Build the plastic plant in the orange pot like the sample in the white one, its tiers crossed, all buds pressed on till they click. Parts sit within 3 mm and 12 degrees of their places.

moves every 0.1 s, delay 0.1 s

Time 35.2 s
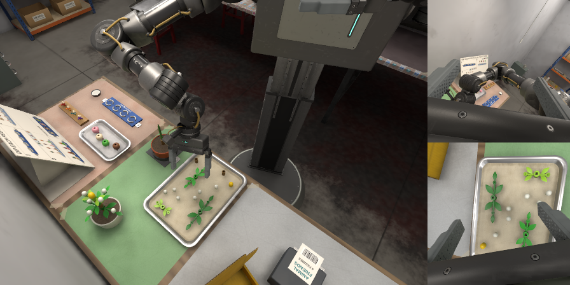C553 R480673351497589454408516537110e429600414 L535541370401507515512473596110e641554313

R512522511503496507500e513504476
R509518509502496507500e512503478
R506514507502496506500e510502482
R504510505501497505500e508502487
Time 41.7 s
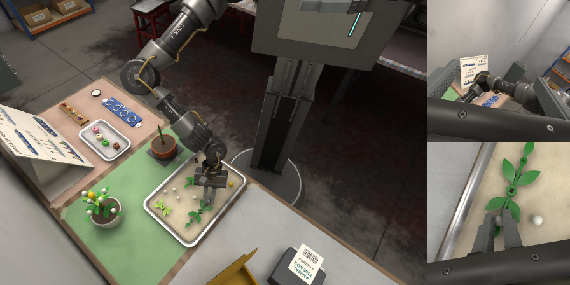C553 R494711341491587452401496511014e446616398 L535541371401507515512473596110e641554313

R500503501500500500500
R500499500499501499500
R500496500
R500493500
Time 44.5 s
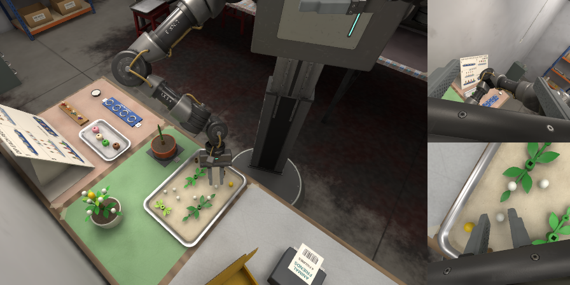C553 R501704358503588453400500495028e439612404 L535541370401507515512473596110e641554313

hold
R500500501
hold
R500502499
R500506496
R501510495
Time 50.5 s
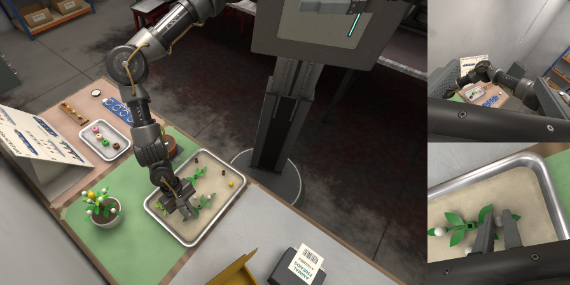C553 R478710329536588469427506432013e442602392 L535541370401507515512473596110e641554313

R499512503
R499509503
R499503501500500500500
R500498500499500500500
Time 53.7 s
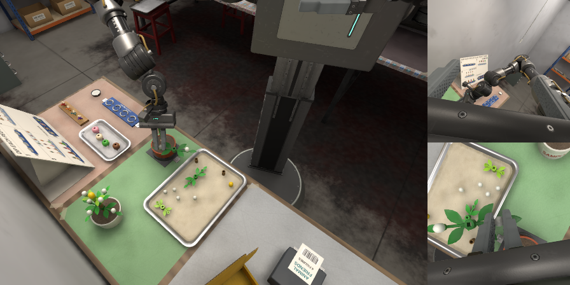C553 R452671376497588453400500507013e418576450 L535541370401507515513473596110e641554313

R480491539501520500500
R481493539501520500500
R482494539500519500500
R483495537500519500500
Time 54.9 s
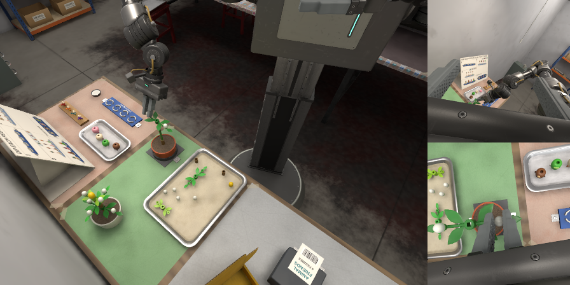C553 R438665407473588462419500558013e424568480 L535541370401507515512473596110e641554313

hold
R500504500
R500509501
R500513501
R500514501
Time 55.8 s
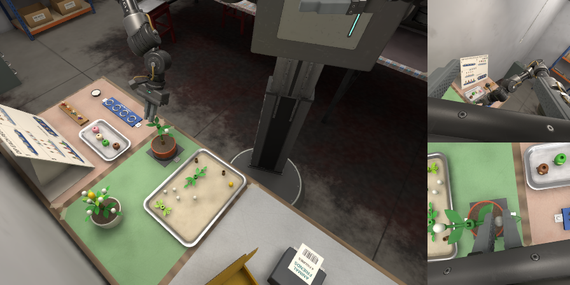C553 R438673408472588462419500558013e422570474 L535541370401507515512473596110e641554313

R500536500
R500533500e498520478
R500525500
R501517502
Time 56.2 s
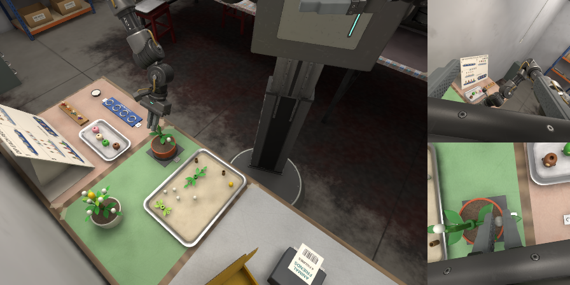C553 R438687407472588462419499558013e420577463 L535541370401507515512473596110e641554313

R501509501
hold
R500500500
hold
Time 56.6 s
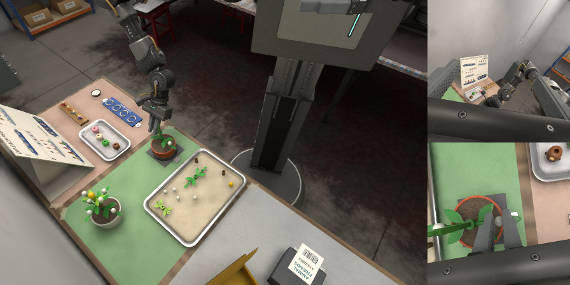C553 R438691408472588462419500558013e420581461 L535541370401507515512473596110e641554313

hold
R500499500500500500510
R500499500500500500507
hold
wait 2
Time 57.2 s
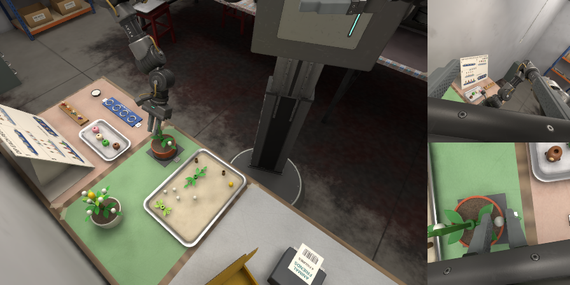C553 R438691408472588462419500558020e420581461 L535541370401507515512473596110e641554313

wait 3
R500493500
R500484499
R498470497500498500500
R496460493500497499508
R496459487500495499500
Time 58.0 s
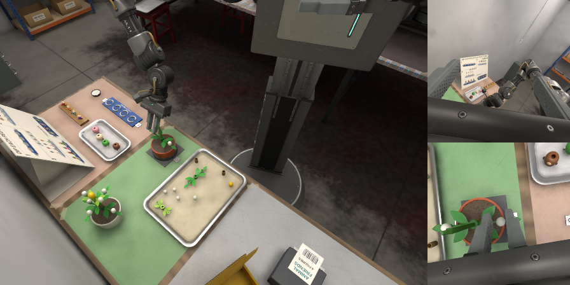C553 R438685407472588462418499558020e420577465 L535541370401507515512473596110e641554313

R498466482501494500500
R506479478501492500500
R516489474501490500500
R531502472501488500500
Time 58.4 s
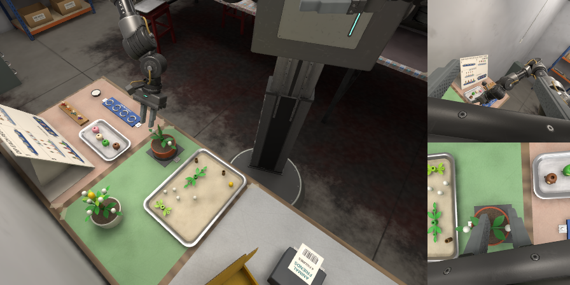C553 R437672401476588460414500551028e421570471 L535541370401507515512473596110e641554313

R543511472501487500500
R550518474501487499500
R552522478501487499500
R553524481500487500500e503533452
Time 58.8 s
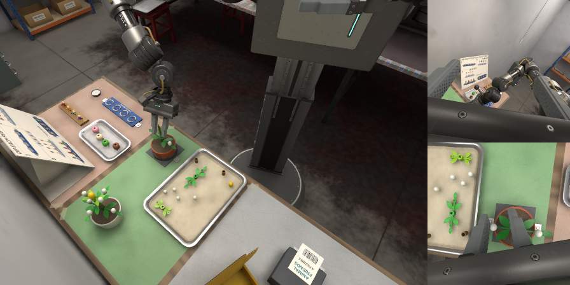C553 R452675390483589458407499536028e419578457 L535541370401507515512473596110e641554313

R553526484500488500500e507536454
R551526485500489500500
R553527486501489499500
R553526486501489500500
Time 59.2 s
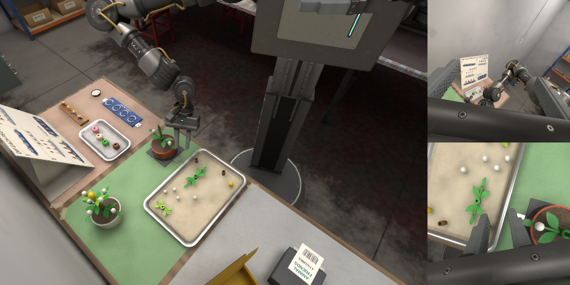C553 R472685383491589456402499520028e421593438 L535541370401507515512473596110e641554313

R551526486500490500500
R551527487500490500500e526538465
R548526488500490500500
R542522489500491500500
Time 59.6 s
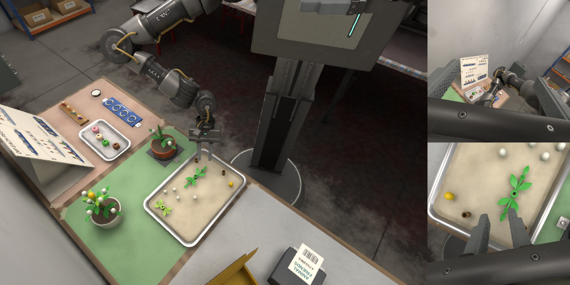C553 R492696377497590456400499506028e430609423 L535541370401507515512473596110e641554313

R535518492501493499500
R523512494500496499500
R515507497500497500500
R506503499
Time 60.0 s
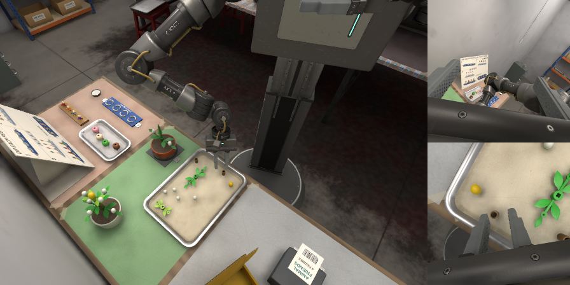C553 R507703373502590456400500496028e439618414 L535541370401507515512473596110e641554313

R502501499
hold
R500500500
hold
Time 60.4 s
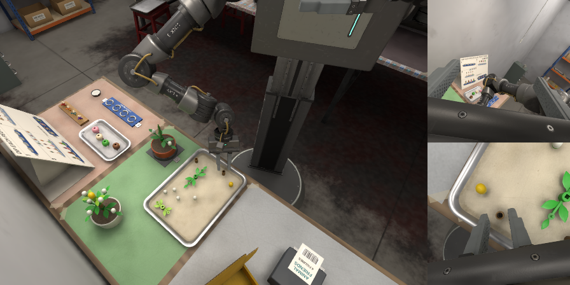C553 R508704373502590456400500494028e440619413 L535541370401507515512473596110e641554313

R500501499
R500505496
R500510495
R501514495500500499500
R501515497
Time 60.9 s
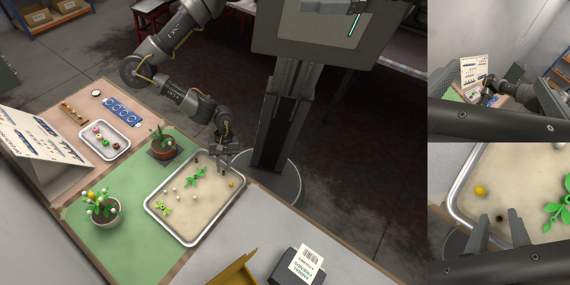C553 R508707371502590456400500494028e441620412 L535541370401507515512473596110e641554313

R500512499
R500507501
hold
hold
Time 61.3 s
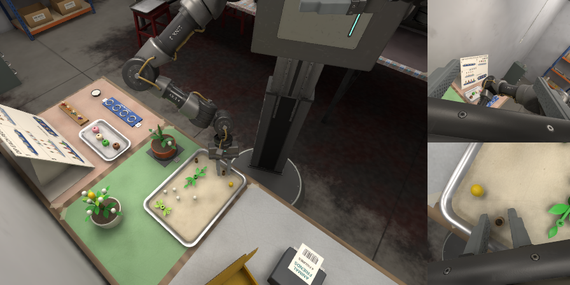C553 R508711371503590456400500494028e442622412 L535541370401507515512473596110e641554313

hold
R500500500500500500472
hold
hold
hold
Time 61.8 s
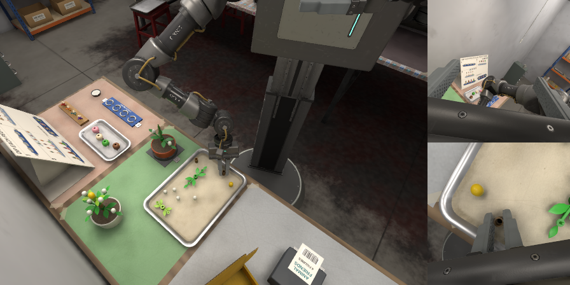C553 R508711371503590456400500494014e442622412 L535541370401507515512473596110e641554313

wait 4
R499492500
R497484501
R485475507500502500500e483481506
R472470513500503500500e474473517
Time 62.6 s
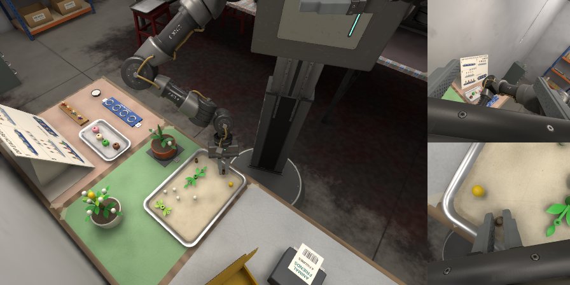C553 R508708371503590456400500494013e441621413 L535541370401507515512473596110e641554313

R460467518500503500500
R455469521500503500500
R452469522500504500500
R452470522500504500500
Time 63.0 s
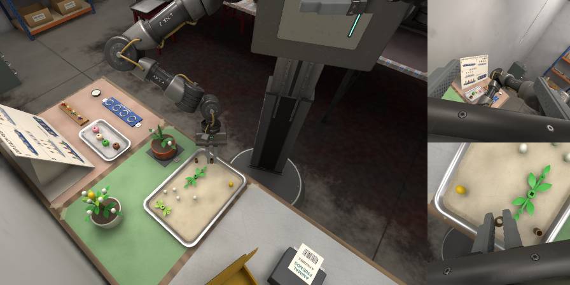C553 R494696377501590456400500498013e430608423 L535541370401507515513473596110e641554313

R453470522500504500500
R453470521500504500500
R453470521500504500500
R452470522500504500500
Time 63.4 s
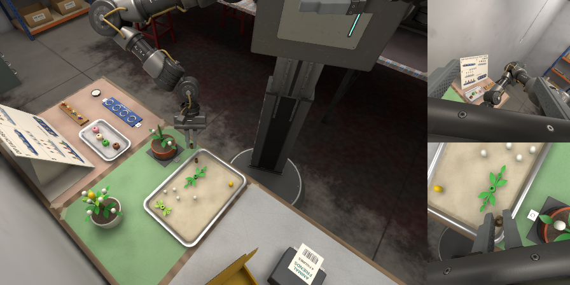C553 R476684386499590456400500504013e421591443 L535541370401507515513473596110e641554313

R453471522500504500500
R456472520500504500500
R462475518
R469480514501502500500
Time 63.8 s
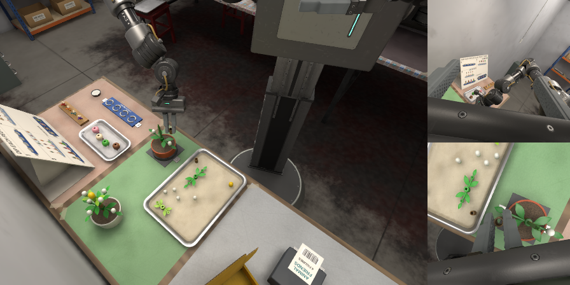C553 R457673395497590456400501509013e420574464 L535541370401507515513473596110e641554313

R478487510501502501500
R486492506
R493496503500501500500
hold
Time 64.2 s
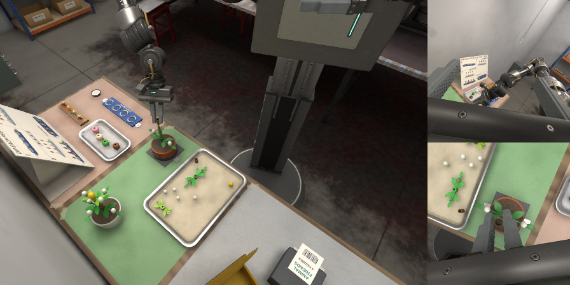C553 R448666400495590457401500512013e422567474 L535541370401507515512473596110e641554313

hold
R500500500
hold
R500502500
R500506500500500501500
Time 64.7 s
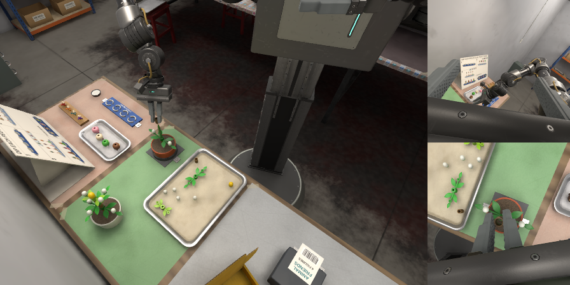C553 R447666400495590457401500512013e422567475 L535541370401507515512473596110e641554313

R500510500
R501512500
R501513500
R500514500
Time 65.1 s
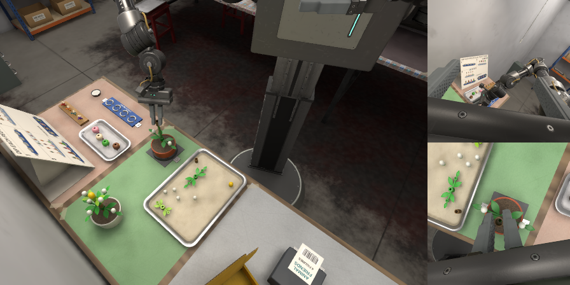C553 R447670400495590457401500512013e422568473 L535541370401507515512473596110e641554313

R500518500
R500526500
R500531500
R500532500
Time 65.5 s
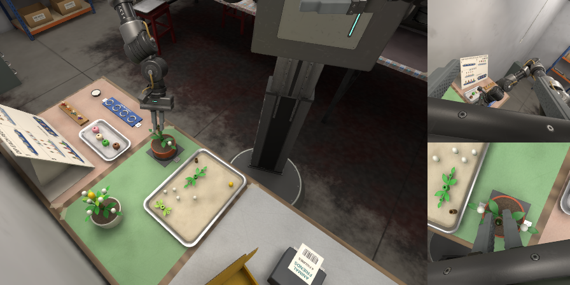C553 R447679400495590457401500512013e421572469 L535541370401507515512473596110e641554313

R500526500499500500500
R500518501
R500509500
hold
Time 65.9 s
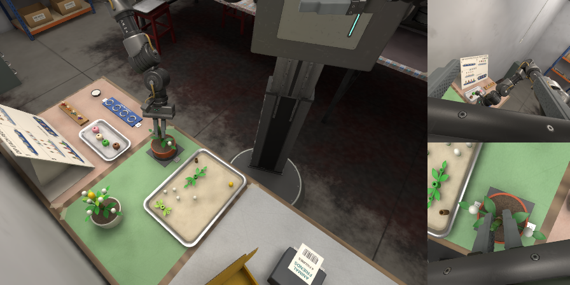C553 R447688400495590456401500512013e420578463 L535541370401507515512473596110e641554313

hold
R501500500
hold
R501500500500500500515
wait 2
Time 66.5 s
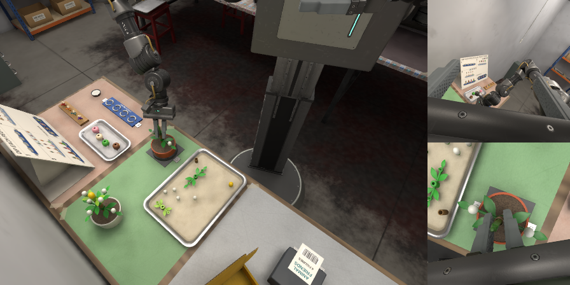C553 R447688400495590456401500512023e420579462 L535541370401507515512473596110e641554313

hold
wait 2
R500492500
R500483499
R500474495500499500500
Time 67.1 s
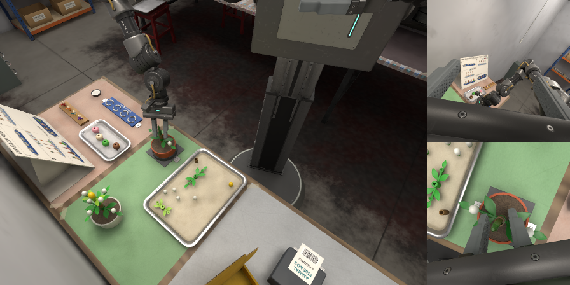C553 R447687400495590456401500512028e420578463 L535541370401507515512473596110e641554313

R502471488500497500496
R503478476499495500500
R505491464499492500500
R506508453499490500500e495516461
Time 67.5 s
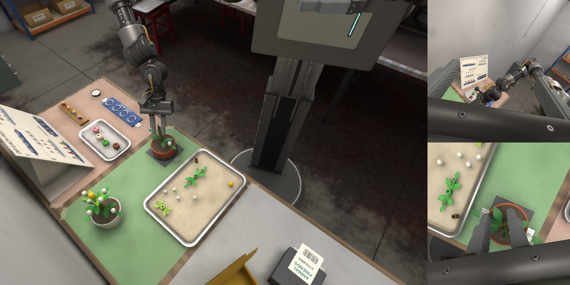C553 R448677394497589455400500507024e420574465 L535541371401507515512473596110e641554313

R506521448500489500500
R506530448500489500500
R507536452499490500500
R507537455499491500500
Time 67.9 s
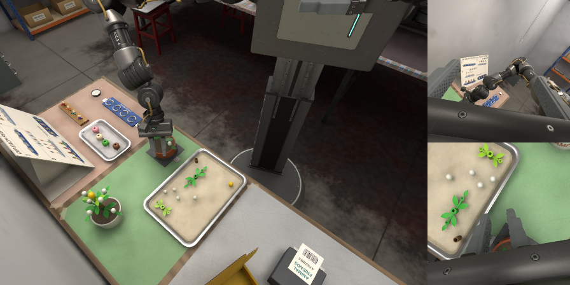C553 R450686373504589455400500492024e419582448 L535541370401507515512473596110e641554313

R506537459499491500500
R506533465499492500500
R505528471499493500500
R503519480
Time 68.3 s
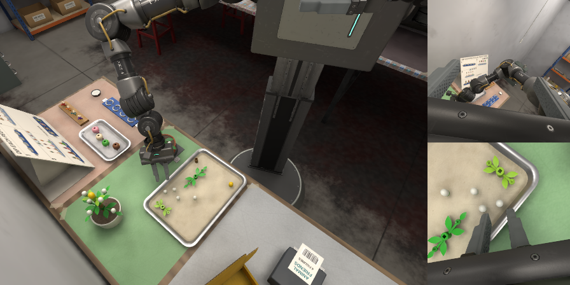C553 R452700358509588454402500480024e422593430 L535541370401507515512473596110e641554313

R502511488499498500500
R501505495
R500501499500499501500
hold
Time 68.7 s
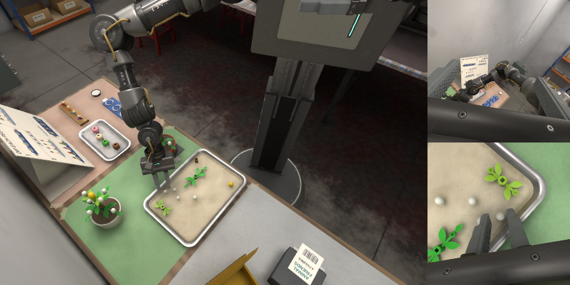C553 R453705353511588454403500478024e425597424 L535541370401507515512473596110e641554313

hold
hold
R501504498
R502508496500500499500
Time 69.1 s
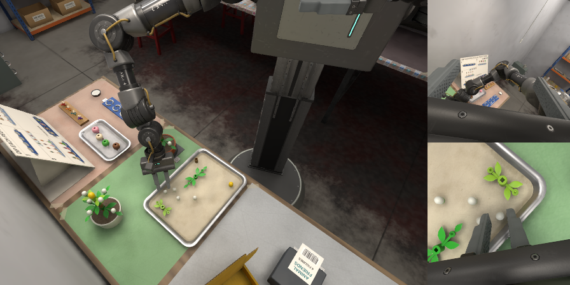C553 R453705353510588454403499477024e425597424 L535541370401507515512473596110e641554313

R502513495
R500516496
R500514498
R500509499
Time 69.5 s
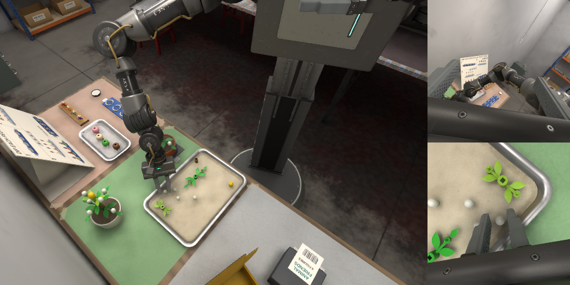C553 R453710351511588455403500477024e427601421 L535541370401507515512473596110e641554313

R500504501
R501502501
hold
R500500500500500500475
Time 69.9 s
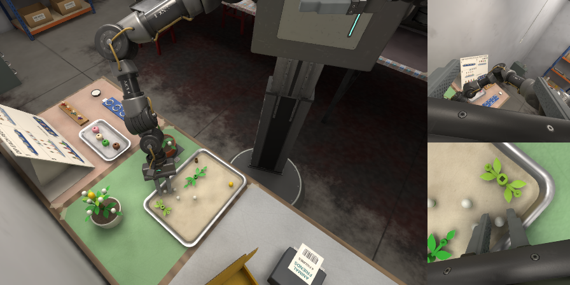C553 R453712351511588454403500477024e428602420 L535541370401507515512473596110e641554313

R500500500
hold
hold
hold
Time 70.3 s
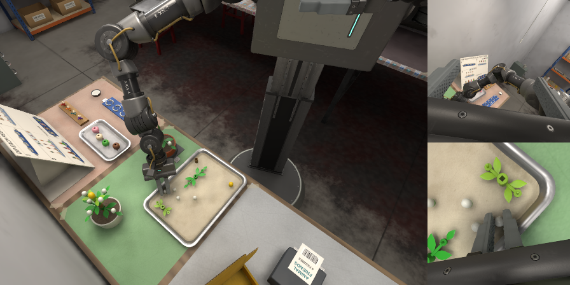C553 R453712351511588454403500477014e428602420 L535541370401507515512473596110e641554313

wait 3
R500494500
R502488501
R513484508
R525485516
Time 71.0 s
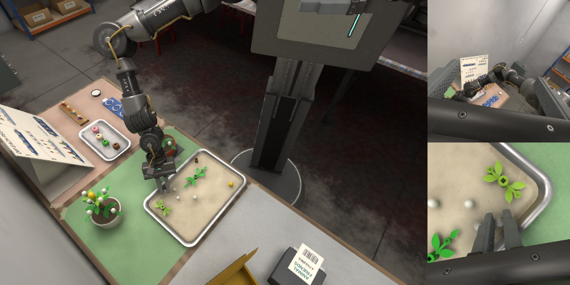C553 R454709352511588454403500477014e427601421 L535541370401507515512473596110e641554313

R534488521
R537492522e499500505
R534495520
R527497516
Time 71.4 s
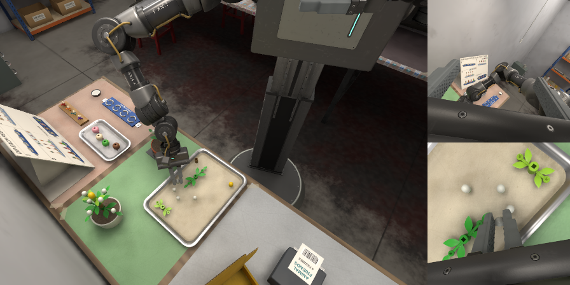C553 R467705359511588454403500477014e426600424 L535541370401507515512473596110e641554313

R518499511
R511499507
R506500504
hold
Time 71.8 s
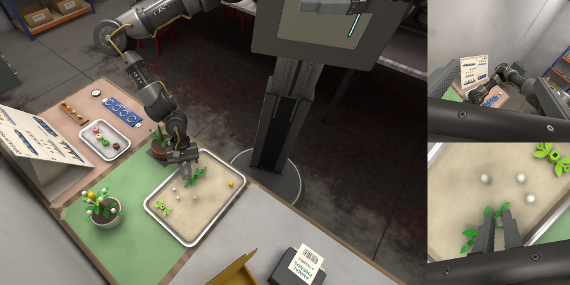C553 R474704363511588454403500477014e426601425 L535541370401507515512473596110e641554313

hold
hold
R500502495
R501505491
R502508490
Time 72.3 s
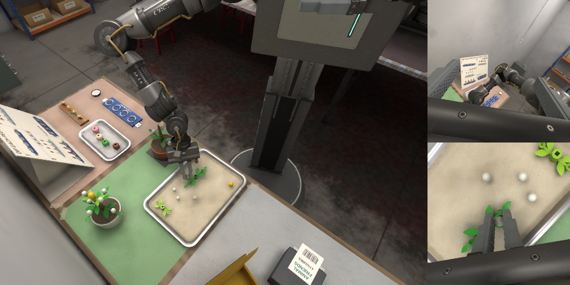C553 R474704363511588454403500477014e426602425 L535541370401507515512473596110e641554313

R502511493
R501510496
R500508498
R500505500501500499500
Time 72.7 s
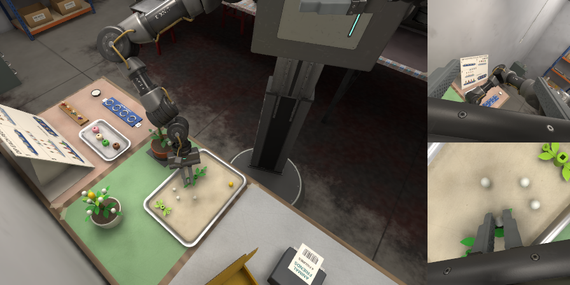C553 R475708360511588454403500477014e428604422 L535541370401507515512473596110e641554313

R500505501503500498500
R500505500505500497500
R500506500506500496500
R499507501505500497500
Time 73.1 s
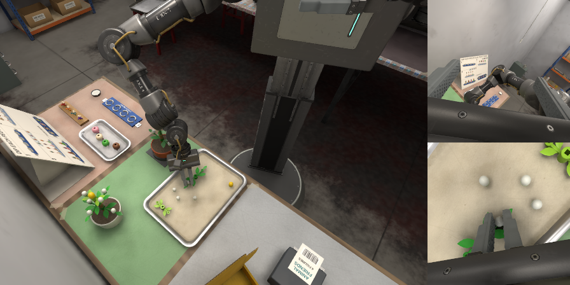C553 R475710360513589457403504477014e429605420 L535541370401507515512473596110e641554313

R499508502503500499500
R499508503
hold
R500503501
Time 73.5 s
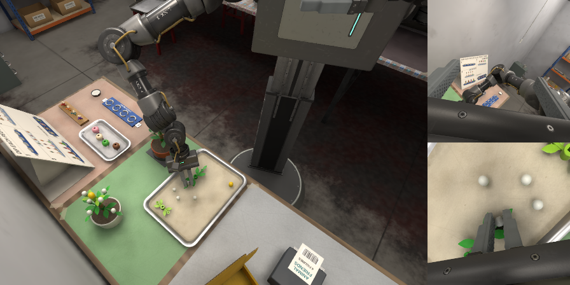C553 R475711360516590460403507477014e429604419 L536541371401507515512473596110e641554313

R500499500500500500500
R500496500499500500500
R500494500
hold
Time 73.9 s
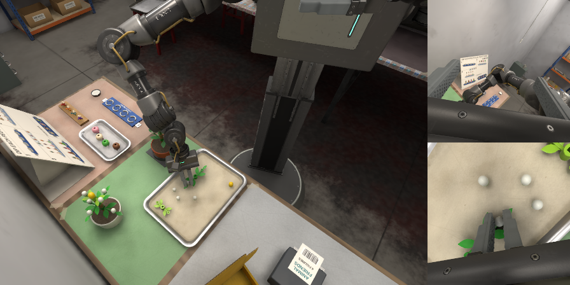C553 R475710360516590460403507477014e429604420 L535541370401507515512473596110e641554313

hold
hold
hold
hold
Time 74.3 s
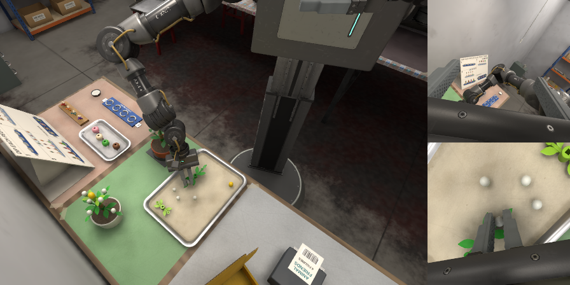C553 R475709360516590460403507477014e428604420 L535541370401507515512473596110e641554313

R500502500
R500504500500500500510
R500504500500500500507
hold
